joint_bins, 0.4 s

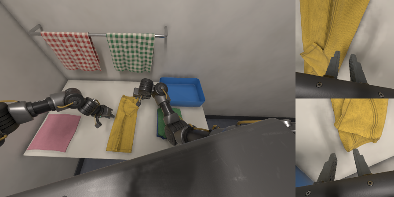R joints 22 -9 -5 88 -58 -90 83, 565 -76 107, 34 15 -93, 28 92 26, 36. L joints 68 32 -99 98 -53 -18 132, 482 142 80, 9 -29 -95, 28 92 -26, 21. Torso joints 855. Base. Head -15 56. Camera 119 -18 758, 54 -14 -83, -26 -97 0

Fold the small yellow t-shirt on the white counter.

137 137 114 112 127 140 142 83 133 105 131 76 133 147 106 60 128 128 128 128 128 128
